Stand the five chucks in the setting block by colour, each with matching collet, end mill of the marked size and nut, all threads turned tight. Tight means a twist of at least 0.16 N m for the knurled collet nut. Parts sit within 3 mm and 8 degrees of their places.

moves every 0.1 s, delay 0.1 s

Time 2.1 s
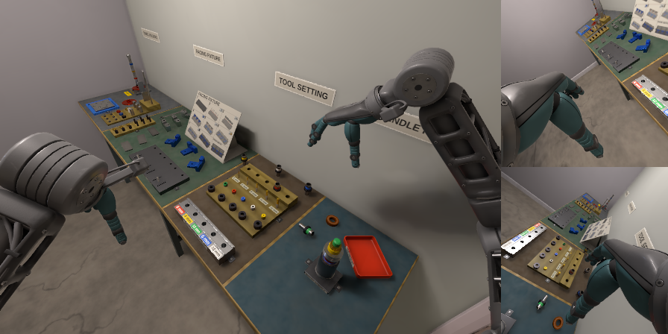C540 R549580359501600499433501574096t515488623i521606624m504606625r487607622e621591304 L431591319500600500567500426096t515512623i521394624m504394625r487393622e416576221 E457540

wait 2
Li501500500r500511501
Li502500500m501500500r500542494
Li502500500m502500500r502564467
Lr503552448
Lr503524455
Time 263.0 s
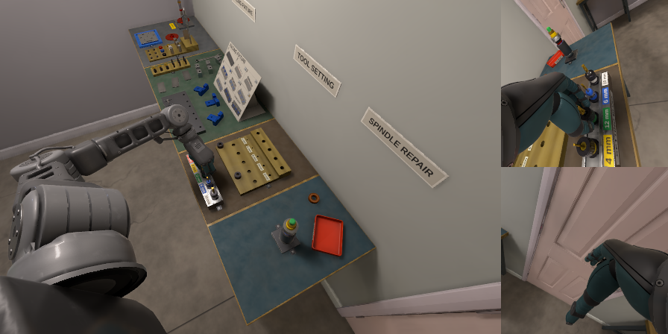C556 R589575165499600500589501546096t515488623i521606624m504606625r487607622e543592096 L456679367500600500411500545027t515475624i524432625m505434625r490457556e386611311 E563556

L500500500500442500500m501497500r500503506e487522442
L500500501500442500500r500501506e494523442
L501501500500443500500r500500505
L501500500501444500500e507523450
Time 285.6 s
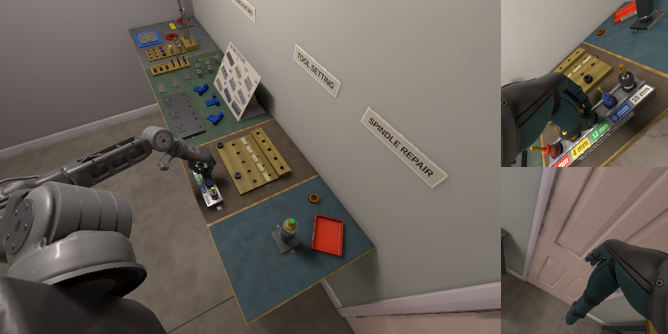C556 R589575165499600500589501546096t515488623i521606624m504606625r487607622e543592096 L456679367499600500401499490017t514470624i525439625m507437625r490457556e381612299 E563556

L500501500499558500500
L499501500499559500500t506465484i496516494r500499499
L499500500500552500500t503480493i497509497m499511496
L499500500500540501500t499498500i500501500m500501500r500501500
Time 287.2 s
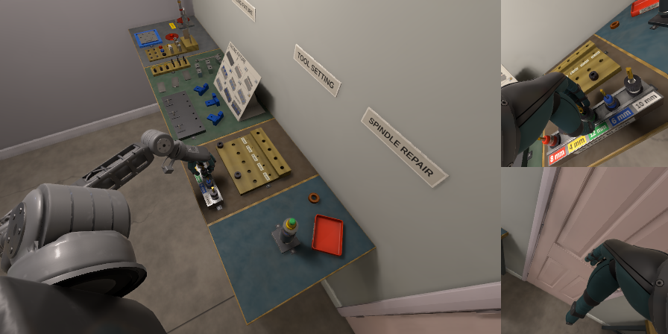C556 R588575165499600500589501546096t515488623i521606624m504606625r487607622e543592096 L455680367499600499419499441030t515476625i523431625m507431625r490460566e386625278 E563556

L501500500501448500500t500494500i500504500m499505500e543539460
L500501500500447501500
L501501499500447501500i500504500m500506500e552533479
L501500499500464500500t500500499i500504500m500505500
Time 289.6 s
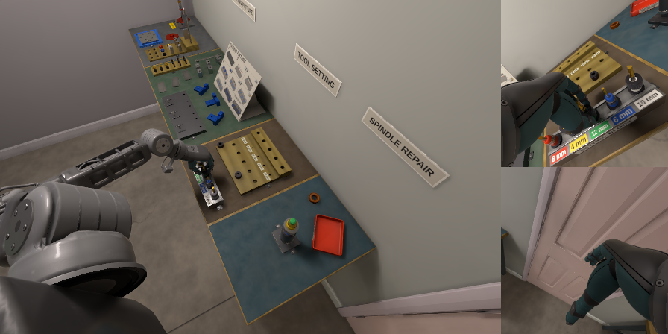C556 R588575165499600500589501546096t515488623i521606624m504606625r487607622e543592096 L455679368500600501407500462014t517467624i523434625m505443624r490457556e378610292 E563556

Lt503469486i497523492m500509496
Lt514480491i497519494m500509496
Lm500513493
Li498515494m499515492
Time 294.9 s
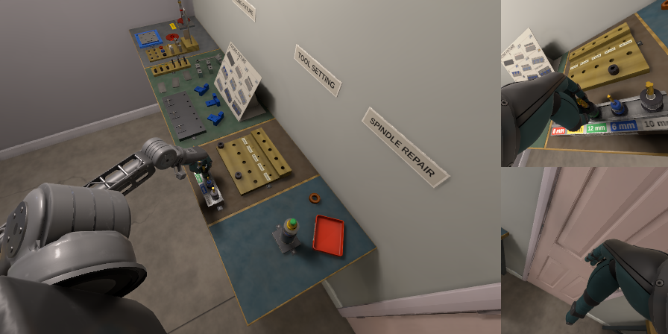C556 R588575165499600500589501546096t515488623i521606624m504606625r487607622e543592096 L453679367498600500430499429004t513458622i524430625m506448622r490457556e383621279 E563556

Lt507475487i498520494
hold
Lm501511495
L501501498500500500500i497519494
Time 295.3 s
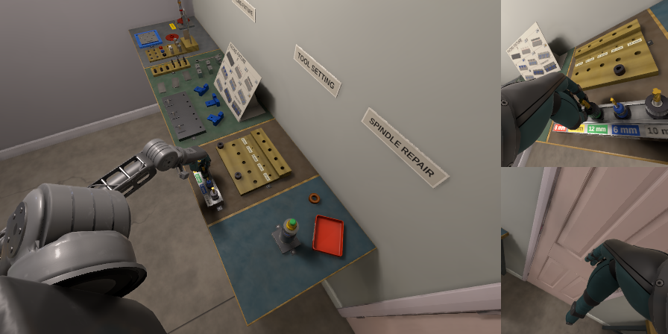C556 R589575165499600500589501546096t515488623i521606624m504606625r487607622e543592096 L453679368498600501442500419000t512453620i525433625m504447622r490457556e383622277 E563556

hold
Lt506476487i497519494m499512494
hold
hold
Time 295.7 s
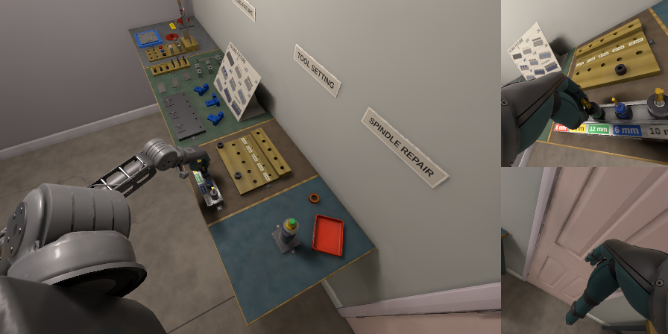C556 R588575165499600500589501546096t515488623i521606624m504606625r487607622e543592096 L453679368498600502442500418000t514453621i525435625m508446623r490457556e383622277 E563556

Lt504483491i497514495m497509495r500500502
Lt502502499i498505498m498497499r500501505
Lt502520503i499497500m499486502r500503509
Lt502524503i500495500m500483503r500502508
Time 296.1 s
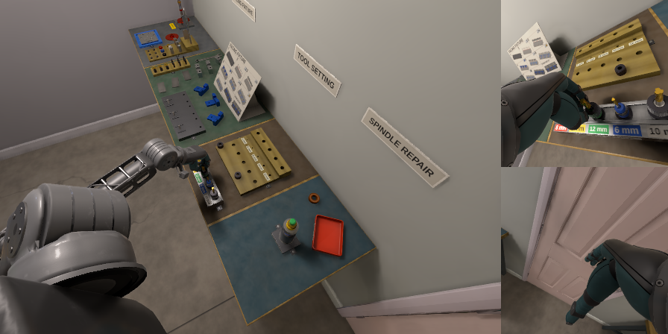C556 R589575165499600500589501546096t515488623i521606624m504606625r487607622e543592096 L453679368498600501442500418005t513458621i524434625m507443623r490459561e383622277 E563556

Lt503524503i500495500m499486503
Lt501512501i500497500m499494501r500500502
Lt500502500
Li500501500
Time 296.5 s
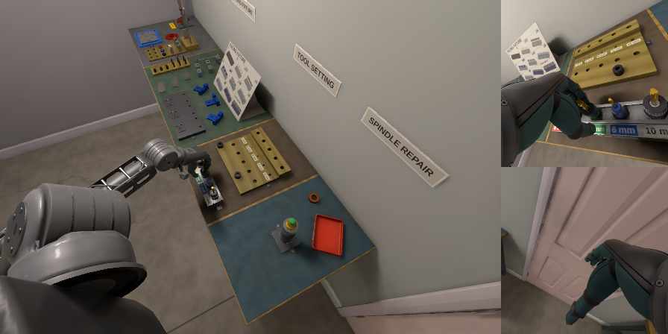C556 R589575165499600500589501546096t515488623i521606624m504606625r487607622e543592096 L453679367498600501442500418036t515480624i524429625m506429626r490460566e383622277 E563556

L501500499499497499500t500497500m500501499
L503500497499492499500
L504501496499489499500
L503501497500489500500i500501500
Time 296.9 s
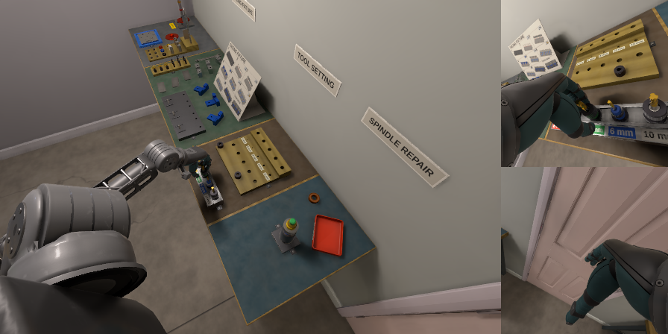C556 R589575165499600500589501546096t515488623i521606624m504606625r487607622e543592096 L454679366500600500449500414033t515477624i524429625m506430625r490460566e386625275 E563556

L502500499500489500500
L502500499500489500500
L502500499500489500500i500501500
L501500499500489500500e508507496
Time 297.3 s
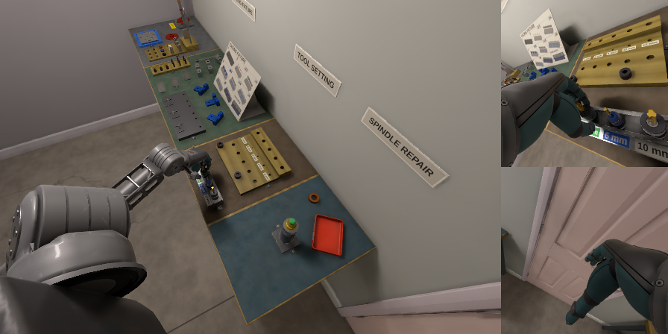C556 R589575165499600500589501546096t515488623i521606624m504606625r487607622e543592096 L455680366500600500463500407032t515477624i524430625m506430625r490460566e391630271 E563556

L501500499500488500500e502502502
L502500500500488500500
L502500500500489500500e504503502
L502500499500489500500e501500505
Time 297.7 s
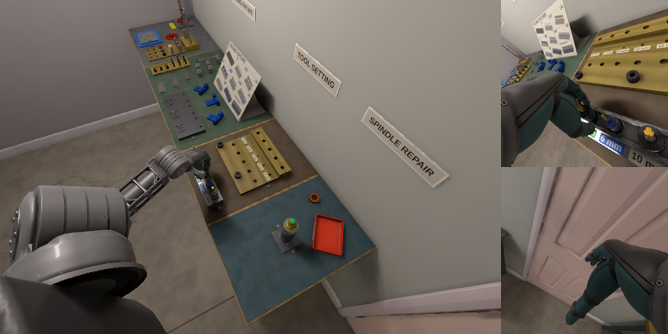C556 R589574165499600500589501546096t515488623i521606624m504606625r487607622e543591096 L456679366500600499479499402032t515477624i524430625m506430625r490460566e393631271 E563556

L501499499500489500500
L502500499500489500500
L503500499500489499500e507506502
L502500500500489500500e500500508
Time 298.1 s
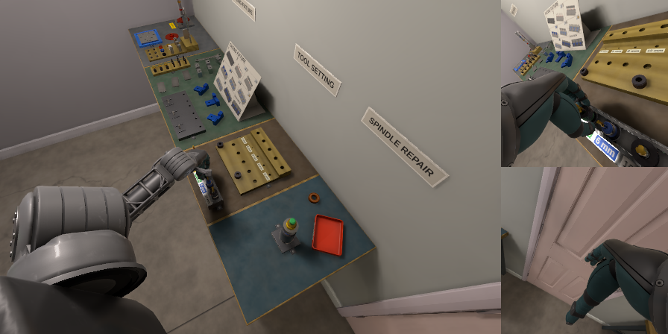C556 R589574165499600500589501546096t515488623i521606624m504606625r487607622e543592096 L457680365501600499494499400032t515477624i524430625m506430625r490460566e395633272 E563556

L501500500500492500500m500500501
L501500500
hold
Lt500497500i500504500
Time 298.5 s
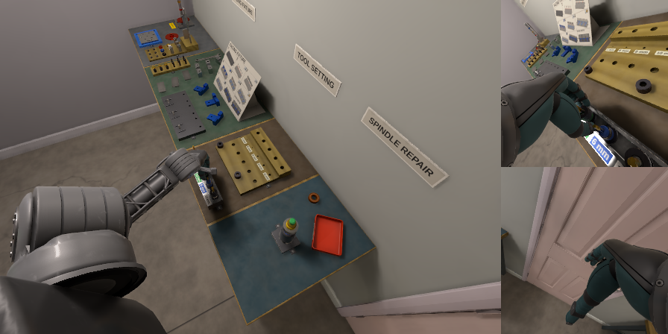C556 R589575165499600500589501546096t515488623i521606624m504606625r487607622e543592096 L457680365501600499501499400033t515477624i524430625m506429626r490460566e395633273 E563556

Lt500496500i500505500
Lt500496500i500505500
Lt499496500i500501500
Lt499496500
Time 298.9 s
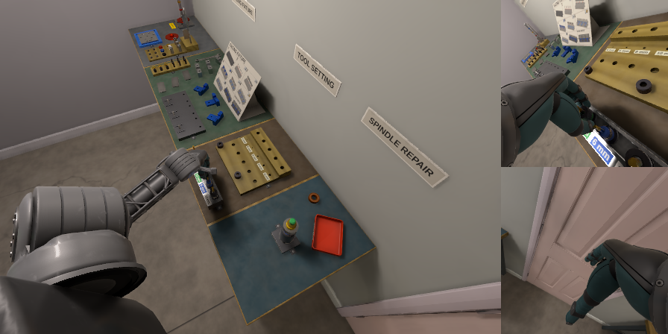C556 R589575165499600500589501546096t515488623i521606624m504606625r487607622e543592096 L457679365501600499501499400027t516473624i524434626m506429626r490460566e395633273 E563556

hold
Lt500496500
hold
Lt500497500
Lt500497500
Lt500497500
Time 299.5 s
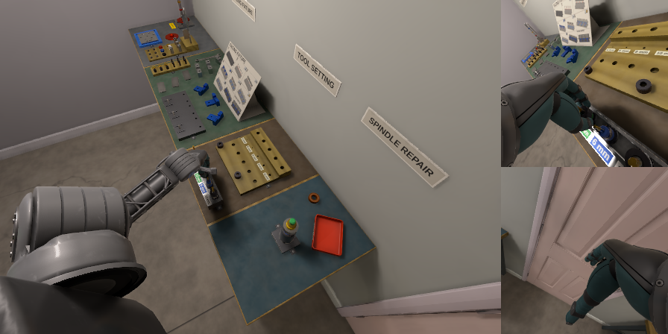C556 R589575165499600500589501546096t515488623i521606624m504606625r487607622e543592096 L457679365501600499501499400021t515467624i524433626m506429626r490460566e395633273 E563556

Lt501493498i499506499m500505498
Lt502484494i498510497m500510496r500500497
Lt503476490i498514496m500514495
Lr500500497
Lt502476490i498514496m499514495r500500497
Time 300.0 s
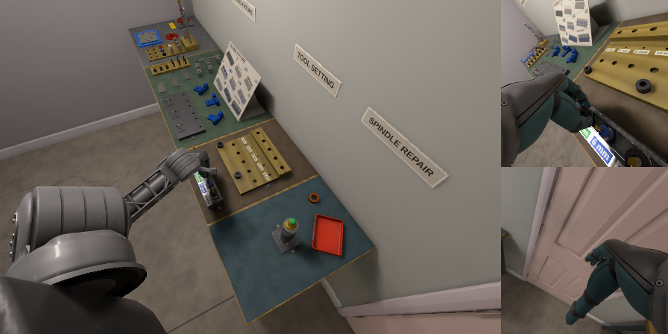C556 R589575165499600500589501546096t515488623i521606624m504606625r487607622e543592096 L457680365501600499501499400017t516465624i524435625m506431625r490460563e395633273 E563556

hold
Lt502475489r500500497
Lm500515495r500499497
Lt503474488i498513495
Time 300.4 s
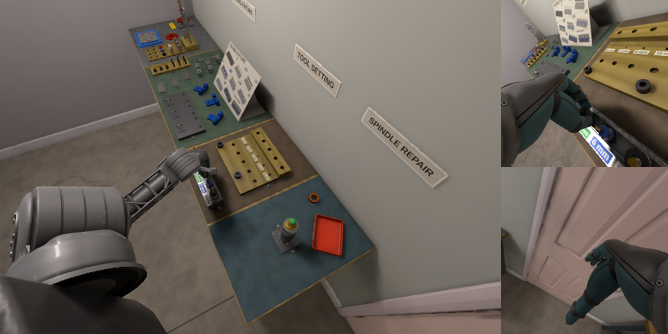C556 R589575165499600500589501546096t515488623i521606624m504606625r487607622e543592096 L457680365501600499501499400016t515465623i524436625m505431625r490459559e395633273 E563556

L499500500500504500500t503473488i498514495m500516494r500499497
L499500500500515500500r500499498e481483508
L499499500500525500500t503472487i497514495m500517493
L499499500500529500500t503470486i497514495r500499499
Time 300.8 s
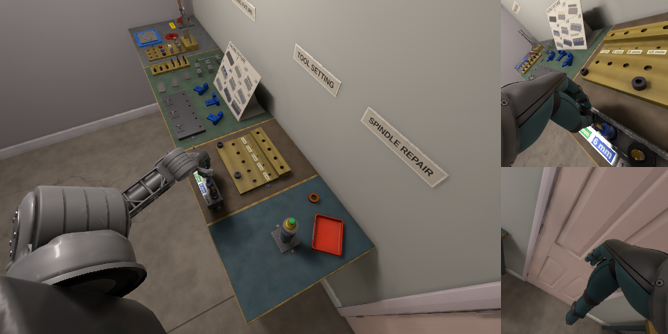C556 R588575165499600500589501546096t515488623i521606624m504606625r487607622e543592096 L457680365500600499483499401015t516464624i525437625m505432625r490458557e388628276 E563556

L501500500500528500500t502469485i497515495m501517493r500499499e475471516
L501500500500528500500i497516494e483478512
L501499500500525499500t499470485e490486508
L500500500500518499500i498510496m500517493e495493504
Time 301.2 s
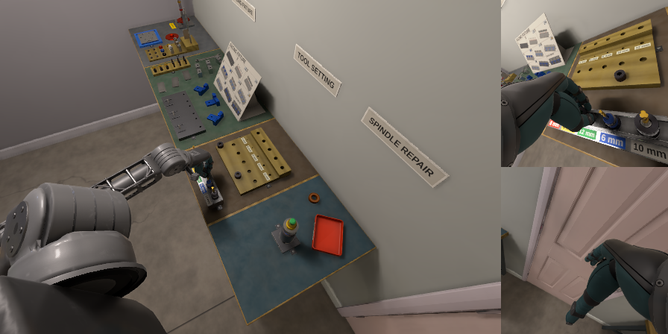C556 R589575165499600500589501546096t515488623i521606624m504606625r487607622e543592096 L457680365501600499448500415006t520460622i523446622m507432625r490457556e381619281 E563556

L498499502500512500500t497473486i499504499m499521491e497496504
L495500502500509501500t499481490i498509497m498516494e498496503
L495500501500509501500e498496503
L494501501500509501500t499484491i498514494m499514494e498497502
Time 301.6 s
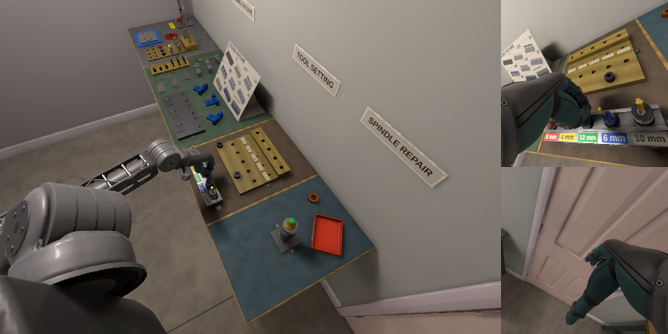C556 R589574165499600500589501546096t515488623i521606624m504606625r487607622e543592096 L458679365501600499435500424000t521448618i523441624m505438624r490457556e380617282 E563556

L494501501500507501500t499483491i498516494m500515494e498498502
Le499498501
Lm499515493
Lt498482490i497518493m499516493
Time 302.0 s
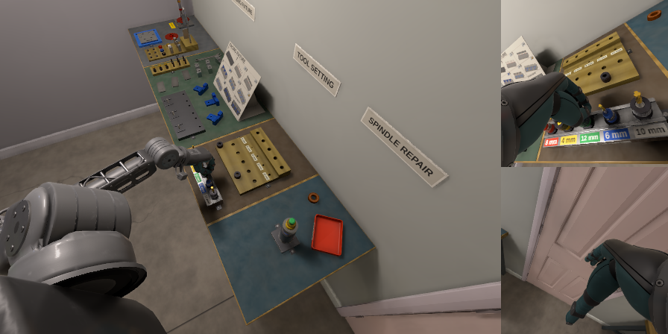C556 R589574165499600500589501546096t515488623i521606624m504606625r487607622e543591096 L458679365501600500430501429000t521448619i523441625m506438625r490457556e380616283 E563556

hold
L499500500500500500500
Lt499481489m500516492
hold
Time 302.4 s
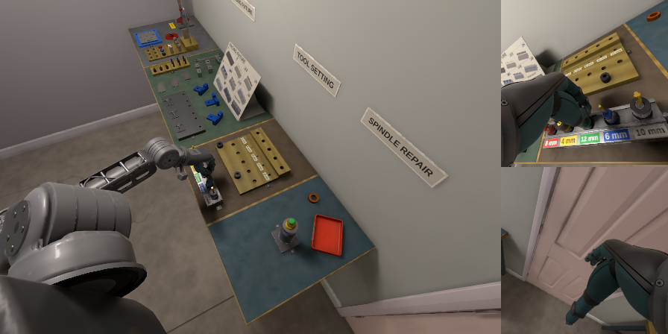C556 R589575165499600500589501546096t515488623i521606624m504606625r487607622e543592096 L459679365502600500429501429000t519446619i523441625m506441624r490457556e380617283 E563556

L496501499t500482489i497519492m499514493
hold
Lt500483489m499513493
Lt500494496i497512495m501507496r500501502
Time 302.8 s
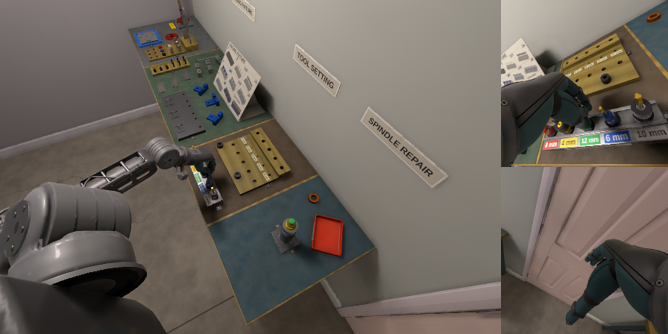C556 R589575165499600500589501546096t515488623i521606624m504606625r487607622e543592096 L459679365502600500429501429000t516443617i525444624m504442624r490457556e380617283 E563556

Lt500518504i500496500m501497499r500501505
Lt499533507i500487502m501489501r500502509
Lt498534507i500487502m501488502r500502508
Lt497535508m501491502r500501505
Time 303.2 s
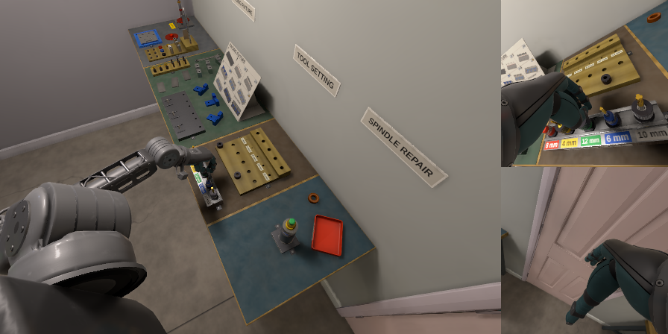C556 R589575165499600500589501546096t515488623i521606624m504606625r487607622e543592096 L459679366502600501429502429002t518450617i525433626m506433625r490459564e380617284 E563556

Lt496537508
Lt496541508r500500501
Lt496545508i499500499
Lt495548507
